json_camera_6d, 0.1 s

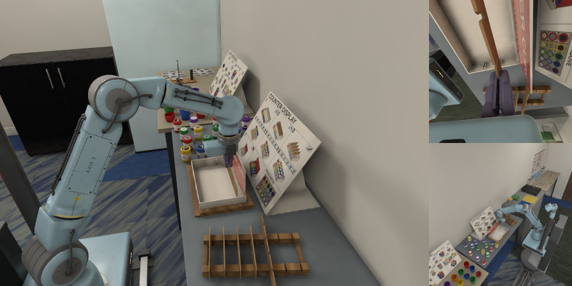R 47 67 930, 4 84 54, 99 -12 12, 2. Base. Camera 694, -4 -85 -52
{"arm": {"position": [0.047, 0.067, 0.930], "rotation": [-0.163, -0.526, 0.834, 0.986, -0.117, 0.119], "gripper": 0.002}, "base": [0.000, 0.000, 0.000]}

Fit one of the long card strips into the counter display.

{"arm": {"position": [0.035, 0.072, 0.979], "rotation": [-0.177, -0.525, 0.833, 0.984, -0.124, 0.131], "gripper": 0.000}, "base": [0.000, 0.000, 0.000]}
